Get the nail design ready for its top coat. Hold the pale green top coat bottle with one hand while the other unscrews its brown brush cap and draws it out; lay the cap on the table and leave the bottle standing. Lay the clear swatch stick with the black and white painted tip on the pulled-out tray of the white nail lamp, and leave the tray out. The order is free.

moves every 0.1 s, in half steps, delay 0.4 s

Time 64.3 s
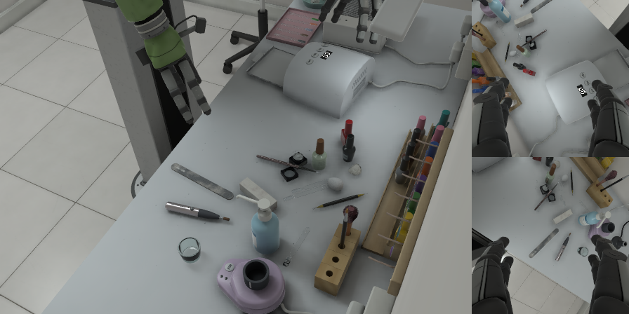C547 R467661441533592480520473406126t518426647i518574647m482574647r482426647e436625527 L551661492471590467459519589126t518574647i518426647m482426647r482574647e512627560

R498500501 L498498501
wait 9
R498504501 L498504501
R498518501e501518502 L498518501e498518501
R498534501e501534502 L498536501e498536501
R499546503e499544503 L496548502e498546501
R499548503e499544503 L498548501e498546501
R498546501e501544502 L498546501e498546501
R496538502e502544499 L499538503e500544500
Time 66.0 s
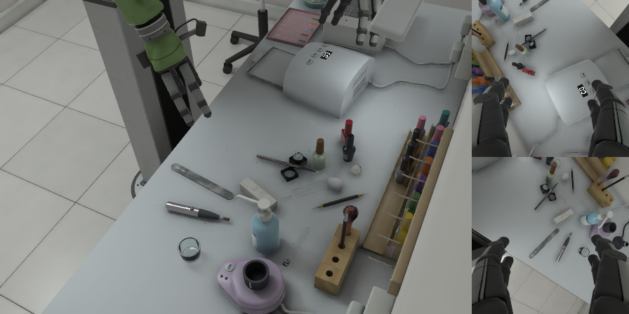C547 R467664441533592480520473406126t518426647i518574647m482574647r482426647e436626527 L551664492472590467459519589126t518574647i518426647m482426647r482574647e512628560

R498524501e501538497 L499522503e502534499
R498508501
hold
hold
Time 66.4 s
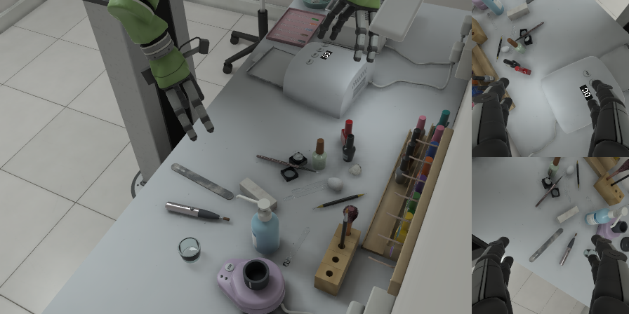C547 R467673441533592480520473406126t518426647i518574647m482574647r482426647e436635527 L551673492471590467459519589126t518574647i518426647m482426647r482574647e512638560

hold
hold
R526502480t500505500i500495500m500495500r500505500
R552504461t500511500i500489500m500489500r500511500
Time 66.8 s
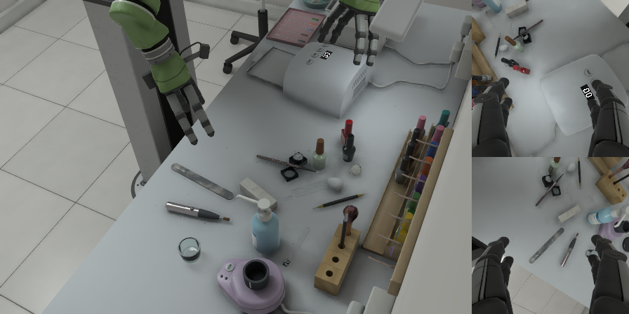C547 R467676441533592480520473406126t518426647i518574647m482574647r482426647e436640527 L551676493472590467459519589126t518574647i518426647m482426647r482574647e512642560

R567506451t500511500i500489500m500489500r500511500
R567506451498502501500t500509499i500489499m500489499r500511499
R571508453495506507500t500507500i500489500m500489500r500511500e501522426
R572510457490508512500t500505500i500489500m500489500r500511500e509520428
R573514463488510515500t500506500i500488500m500488500r500512500e517514431
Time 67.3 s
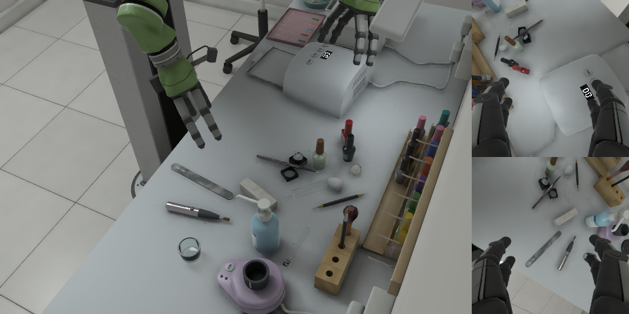C547 R471676438533592480520473406125t518429647i518570647m482570647r482430647e434642520 L551676493471590467459519589126t518574647i518426647m482426647r482574647e512642560

R576516464487512518500t500507500i500489499m500489499r500511499e531510433 L498498501
R580520464484516522500t500508500i500496500m500496500r500504500e548508431
R585522460483516524500t500508500i500496499m500496499r500504499
R584522458483516524500t500506499i500498500m500498500r500502500
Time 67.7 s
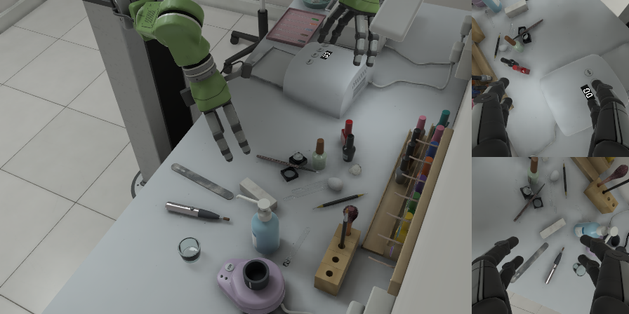C547 R487679427527593477519471406096t518442647i518554647m482554647r482446647e434646505 L551676492472590467459519589126t518574647i518426647m482426647r482574647e512643560

R577522457482516522500t500505500i500483497m500483497r500517497
R562528449482516522500t500499500i500499499m500499499r500501499
R545532439484516522500t500502500i500501500m500501500r500499500
R525538429484514522500t500502499i500507501m500507501r500493501
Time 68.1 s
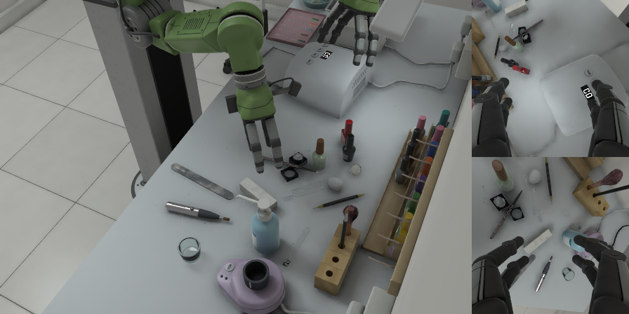C547 R504683418509593465514464408078t518452647i518545646m482545646r482455646e444648490 L551676492472590467459519589126t518574647i518426647m482426647r482574647e512643559

R511542423484514522500m500504500
R497544428488510515500i500502500r500498500
R490542436491506509500
R482544446496504504500
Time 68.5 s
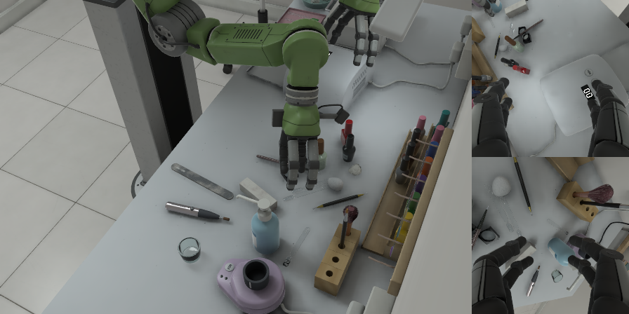C547 R517689407489588454510455411069t518455646i518539645m482539645r482461645e461645479 L551676492472590467459519589126t518574647i518426647m482426647r482574647e512643560

R480540456
R482526473
L499498503
hold
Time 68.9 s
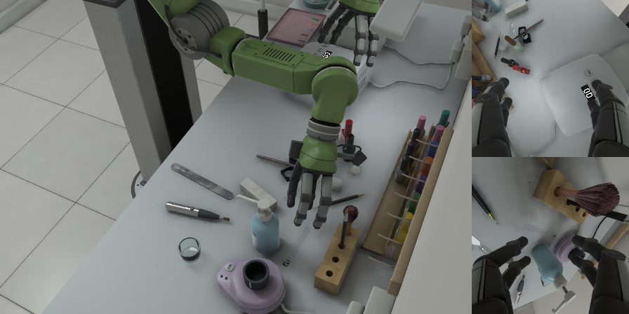C547 R519697392475582448509448415069t518457646i518543646m482543645r482457646e472641470 L551676492472590467459519589126t518574647i518426647m482426647r482574647e512643560

hold
hold
hold
hold
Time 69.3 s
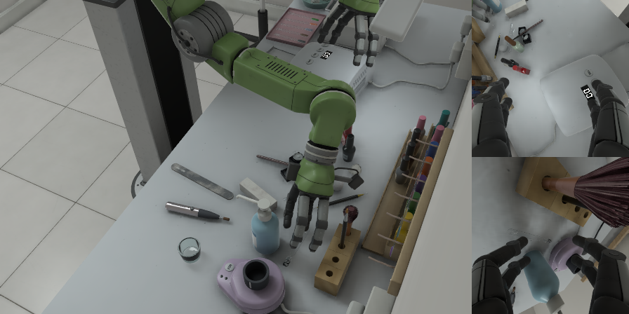C547 R516703385474581448509448415070t518457646i518543646m482543645r482457646e473640466 L551676492472590467459519589126t518574647i518426647m482426647r482574647e512643560

R497496504
R497496504
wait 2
R498500501
R497506499
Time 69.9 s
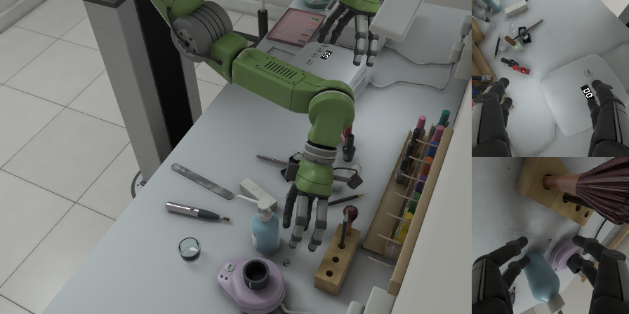C547 R516703385474581448509448415070t518457646i518543646m482543645r482457646e473640467 L551676492471590467459519589126t518574647i518426647m482426647r482574647e512643560

R497510499
R496510500
R496510500498498501500
R496510500
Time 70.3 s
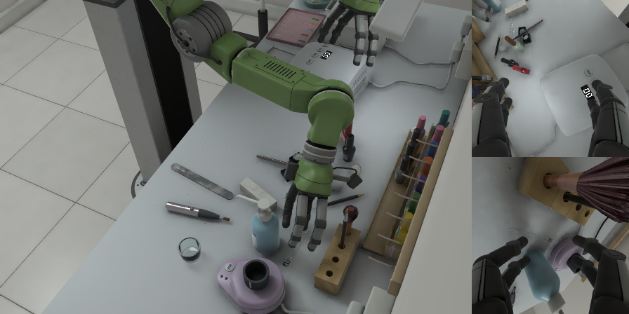C547 R516703386474581448509448415070t518457646i518543646m482543645r482457646e473640467 L551676492472590467459519589126t518574647i518426647m482426647r482574647e512643560

R496510502
R498506501
R498504501t500499500
R498506501t500498500
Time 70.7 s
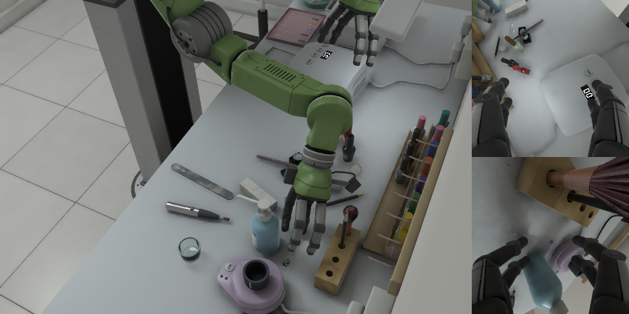C547 R515706385474581447509447415070t518457646i518543646m482543645r482457646e473641466 L551676492472590467459519589126t518574647i518426647m482426647r482574647e512643560

Rt500497500
R498498501
Rt500495501
Rt500495501
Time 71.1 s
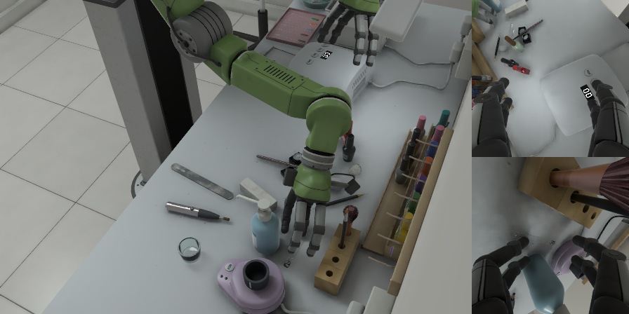C547 R515707385474581447509447416067t518459645i518543646m482543645r482457646e473641466 L551676493472590467459519589126t518574647i518426647m482426647r482574647e512643560

hold
Rt500496500
hold
Rt500496500
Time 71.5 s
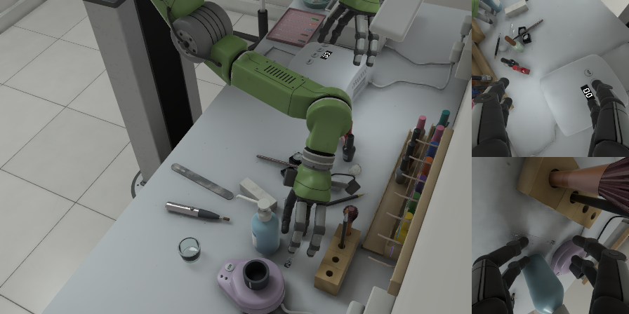C547 R515707385474581447509447415069t518458645i518543646m482543645r482457646e473641466 L551676492471590467459519589126t518574647i518426647m482426647r482574647e512643560

R497502508
R498504514
R501504524t501496500
R502502535
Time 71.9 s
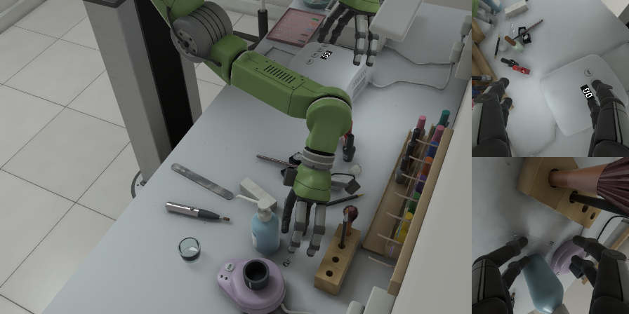C547 R515706385474581447509447415070t518457645i518543646m482543645r482457646e473641466 L551676493472590467459519589126t518574647i518426647m482426647r482574647e512643560

R503504541
R504504543t500495501
R502504535t500494501
R501504524
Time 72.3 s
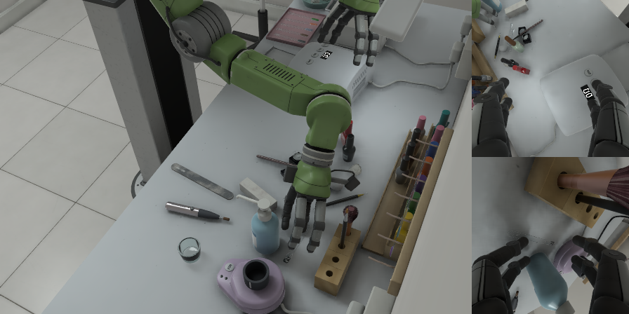C547 R516707388474581447509447416069t519458645i518543646m482543645r482457646e472641467 L551676492472590467459519589126t518574647i518426647m482426647r482574647e512643560

R498504514t500493501
R497504508t500493500
Rt500493500
Rt500493500
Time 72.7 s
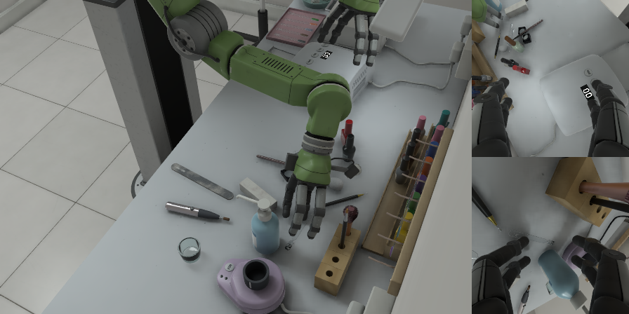C547 R517707395475581447509447416068t519459645i518543646m482543645r482457646e470643472 L551676493472590467459519589126t518574647i518426647m482426647r482574647e512643560

Rt500493500
hold
hold
R496494504
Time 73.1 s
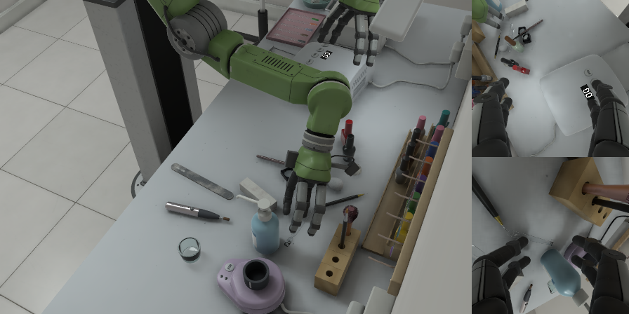C547 R517706396474581447509447416069t518457645i518543646m482543645r482457646e470643472 L551676493472590467459519589126t518574647i518426647m482426647r482574647e512643560

R496484506501498502500t500499497i500498496m500497496r500502496
R498480510505488506500t500508492i500492489m500491489r500508489
R498482510510476515500t500515487i500488486m500488486r500512486
R497494513516464523500t500514489i500489489m500489490r500511489
R499500512519456529500t500509493i500490494m500490495r500510494
R499504512522452531500i500491498m500491498r500509498
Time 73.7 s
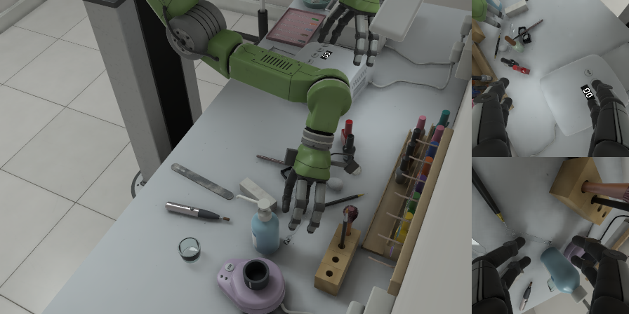C547 R517705397474581447511448415070t518455643i518541643m482541643r482459643e469643473 L551676492471590467459519589126t518574647i518426647m482426647r482574647e512643560

R499506512522452531500t500502499i500495500m500494499r500505500
R498506510522452531500t500504500i500495500m500495500r500505500
R498506510522452529500t500506500i500495500m500495500r500505500
R497506508520458526500t500506500
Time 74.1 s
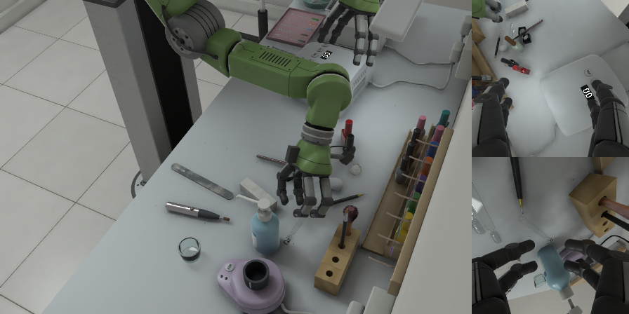C547 R516704399474583450542463417039t518472631i518527631m482527631r482473631e469643473 L551676493472590467459519589126t518574647i518426647m482426647r482574647e512643560

R497510504515466521500t500504500
R498518496510478515500t500503500
R499522489506486508500t500500499i500497499m500497499r500503499
R499524485t500505497i500490496m500491496r500510496
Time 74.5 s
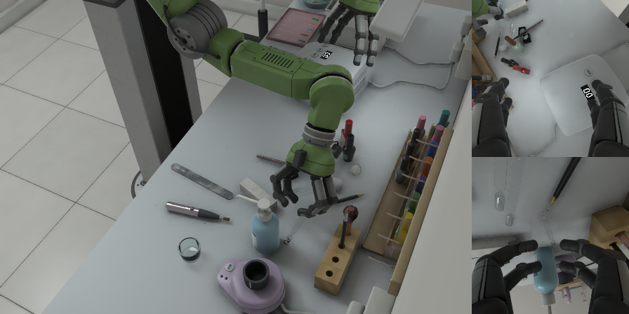C547 R516706401472584454574488434028t518476631i518520630m482520631r482480630e470643473 L551676492471590467459519589126t518574647i518426647m482426647r482574647e512643560

R498524483t500501500i500498500m500498500r500502500
R497516490t500501501i500503501m500503501r500497501
hold
R499498503500500500500
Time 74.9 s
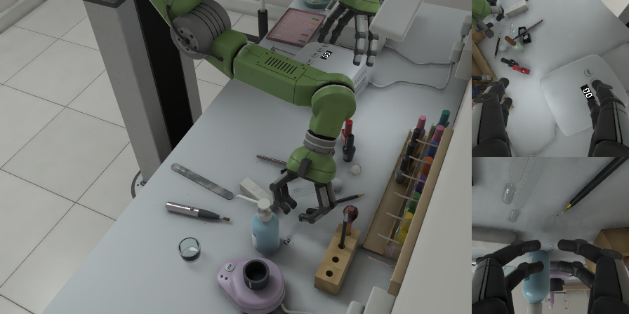C547 R516709400471585456583500444023t518480630i518518630m482518630r482482630e472642471 L551676493472590467459519589126t518574647i518426647m482426647r482574647e512643560

hold
hold
hold
R497502504
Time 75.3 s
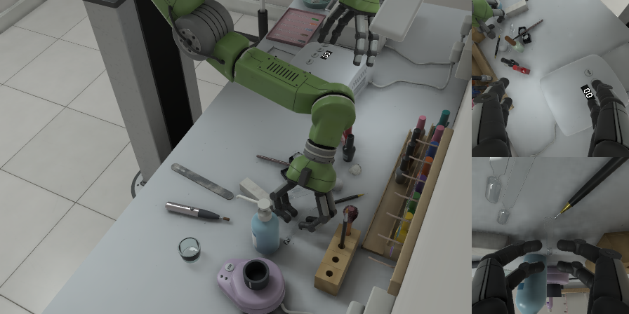C547 R516713397471585456584500445020t518481630i518518630m482517630r482482630e473641469 L551676492472590467459519589126t518574647i518426647m482426647r482574647e512643560

R496506506500502500500
R495508507500504500500
R496506506
R497504504
R499502503
R500502500
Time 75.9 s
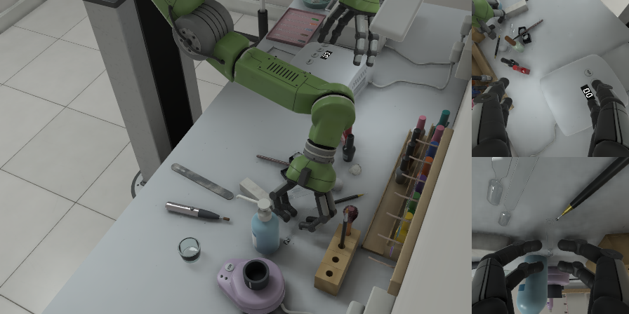C547 R516713398470585456583500445021t518481630i518518630m482518630r482482630e473641469 L551676492471590467459519589126t518574647i518426647m482426647r482574647e512643560

R500504500
R498506501i500500501
R498498501t500500501i500501501
hold
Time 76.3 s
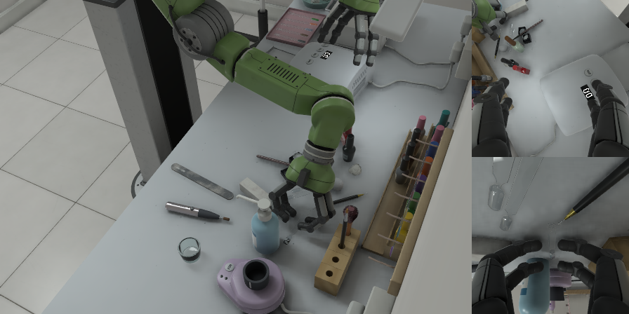C547 R516715399470585456583500444021t518481630i518518630m482518630r482482630e474641469 L551676493472590467459519589126t518574647i518426647m482426647r482574647e512643560

Ri500501501
Ri500501501
hold
hold
Rt500502500i500499501m500499500r500501500
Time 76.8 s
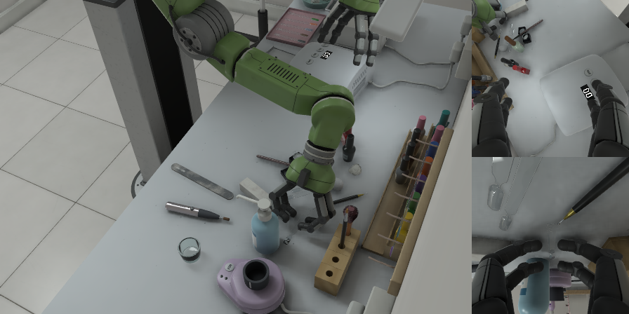C547 R516715398470585457583500444021t518481630i518518630m482518630r482482630e474641469 L551676493471590467459519589126t518574647i518426647m482426647r482574647e512643560

R499502503t500505500i500495500m500496500r500504500
R499504503
Rt500504500i500495500m500496500r500504500
R496504502i500496500m500496500r500504500
Rt500502501i500496501m500496501r500504501
Rt500502501i500496501m500496501r500504501
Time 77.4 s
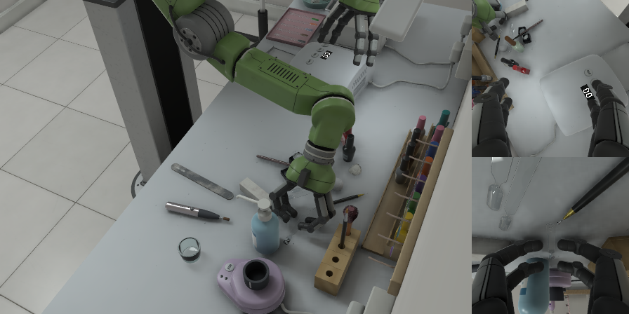C547 R516714398470585456583500444017t518484630i518517630m482517630r482483630e474641469 L551676493472590467459519589126t518574647i518426647m482426647r482574647e512643560

Rt500503501i500496501m500495500r500505500
Rt500503501i500496501m500495500r500505500
R496506502498500501500t500498500i500501500m500494499r500505499
R496506502t500500499i500498499m500499499r500501499
